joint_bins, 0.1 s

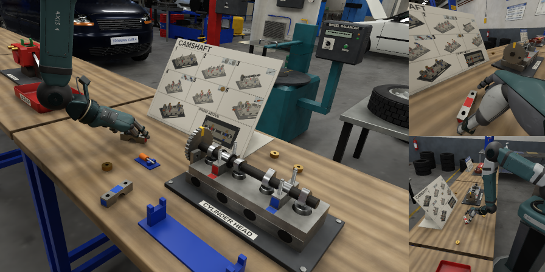R joints 73 61 128 -62 55, 231 -444 884, 59 -26 -76, -41 -91 0, 61, tips 15 -5 124, 15 99 125, 6 44 74. Torso joints 776. Base. Camera -563 -501 1279, 87 -18 -45, -17 -98 7

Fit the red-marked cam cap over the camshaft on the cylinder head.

127 130 125 128 128 163 128 128 128 128 128 128 128 128 128 128 128 128 128
